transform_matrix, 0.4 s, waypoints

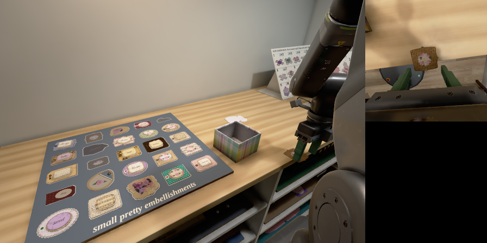R 287 -348 24, 0 1 -100, -6 -100 -1, 70. Base. Camera 84 215 403, 77 -41 -49, -48 -88 -1
matrix: 0.998 -0.058 0.002 0.287 -0.058 -0.998 0.005 -0.348 0.002 -0.006 -1.000 0.024; gripper: 0.070
base: 0.000 0.000 0.000

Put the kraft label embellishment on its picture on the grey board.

matrix: 0.998 -0.058 0.000 0.286 -0.058 -0.998 0.005 -0.348 0.000 -0.005 -1.000 0.010
